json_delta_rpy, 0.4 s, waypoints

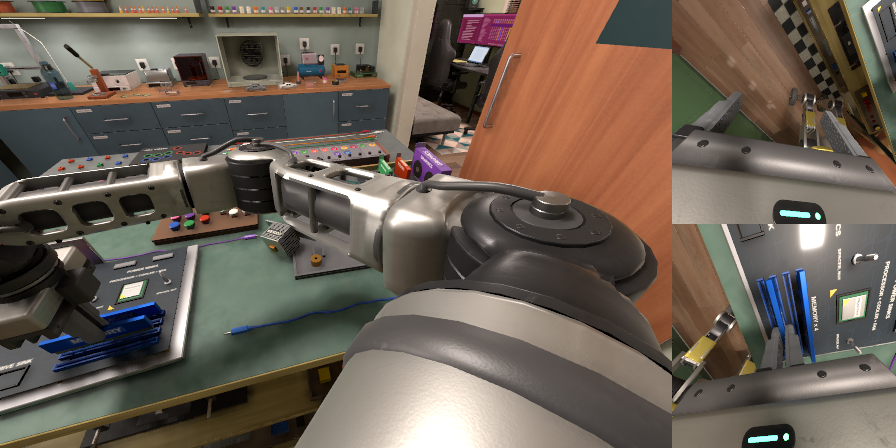R 488 -11 78, 0 -1 -100, 80 -60 0, 6. L 380 385 317, 0 0 -100, 0 -100 0, 110. Base. Head -55 40. Camera 89 -70 437, 44 -63 -64, -82 -57 0

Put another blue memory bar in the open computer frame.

{"right": {"position": {"x": 0.2, "y": -0.2, "z": -15.2}, "rotation": {"roll": 0.0, "pitch": -0.1, "yaw": -0.2}, "grip": 0.00}, "left": {"position": {"x": 0.1, "y": 0.0, "z": -0.1}}}
